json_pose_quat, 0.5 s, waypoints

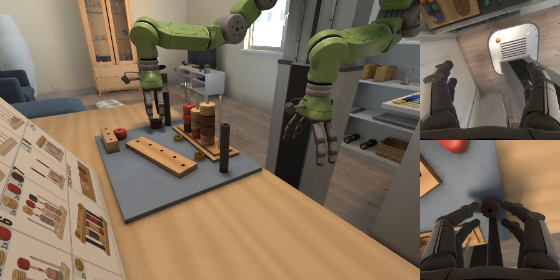R 444 -204 845, 0 0 -100, -19 -98 0, 38, tips 18 -26 147, 18 28 147, -18 29 146, -18 -28 147. L 141 196 808, 0 0 -100, -26 -97 0, 126, tips 18 74 147, 18 -74 147, -18 -74 147, -18 74 147. Base. Camera 665 528 1095, -47 -77 -43, -85 52 0
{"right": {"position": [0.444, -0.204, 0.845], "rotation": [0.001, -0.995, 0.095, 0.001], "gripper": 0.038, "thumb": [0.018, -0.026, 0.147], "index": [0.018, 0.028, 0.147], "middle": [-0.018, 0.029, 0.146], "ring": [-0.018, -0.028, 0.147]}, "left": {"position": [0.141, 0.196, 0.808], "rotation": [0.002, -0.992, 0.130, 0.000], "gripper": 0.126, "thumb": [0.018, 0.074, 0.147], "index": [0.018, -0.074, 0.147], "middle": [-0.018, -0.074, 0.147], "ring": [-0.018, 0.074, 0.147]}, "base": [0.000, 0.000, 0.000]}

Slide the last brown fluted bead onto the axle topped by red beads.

{"right": {"position": [0.444, -0.204, 0.821], "gripper": 0.009, "thumb": [0.018, -0.011, 0.145], "index": [0.018, 0.010, 0.144], "middle": [-0.018, 0.011, 0.144], "ring": [-0.018, -0.009, 0.144]}, "left": {"position": [0.142, 0.197, 0.808]}}
